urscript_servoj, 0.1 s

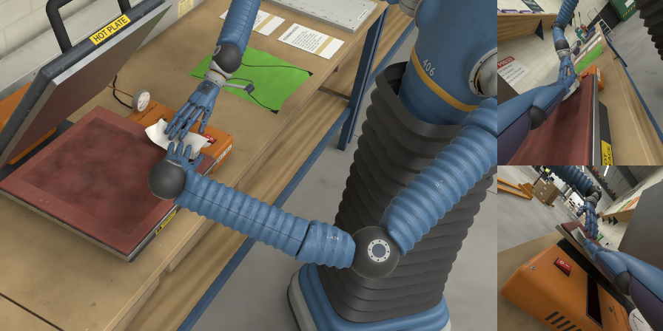R joints 82 57 -104 115 -143 24 -133, 682 -164 918, 23 22 -95, 69 65 32, 31, tips 62 120 84, 27 161 111, 4 173 117, -18 163 112. L joints 58 26 -52 73 -75 85 106, 789 77 946, -6 -25 -97, 33 91 -25, 31, tips 62 -120 84, 27 -160 111, 5 -172 118, -19 -162 112. Torso joints 456. Camera 1073 1242 2157, -27 -68 -68, -95 28 11
servoj([1.4259, 0.9975, -1.8209, 2.0155, -2.5016, 0.4111, -2.3214]) # right
rq_move(186) # right
set_thumb([0.062, 0.120, 0.084]) # right
set_index([0.027, 0.161, 0.111]) # right
set_middle([0.004, 0.173, 0.117]) # right
set_ring([-0.018, 0.163, 0.112]) # right
servoj([1.0209, 0.4618, -0.9123, 1.2693, -1.3005, 1.4760, 1.8421]) # left
rq_move(186) # left
set_thumb([0.062, -0.120, 0.084]) # left
set_index([0.027, -0.160, 0.111]) # left
set_middle([0.005, -0.172, 0.118]) # left
set_ring([-0.019, -0.162, 0.112]) # left
set_torso([0.456])

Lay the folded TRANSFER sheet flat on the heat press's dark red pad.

servoj([1.4296, 0.9959, -1.8251, 2.0143, -2.4950, 0.4127, -2.3245]) # right
rq_move(187) # right
set_middle([0.004, 0.171, 0.119]) # right
set_ring([-0.018, 0.162, 0.113]) # right
servoj([1.0293, 0.4471, -0.9199, 1.2598, -1.2939, 1.5004, 1.8232]) # left
rq_move(187) # left
set_index([0.028, -0.161, 0.111]) # left
set_middle([0.005, -0.171, 0.118]) # left
set_ring([-0.019, -0.163, 0.112]) # left
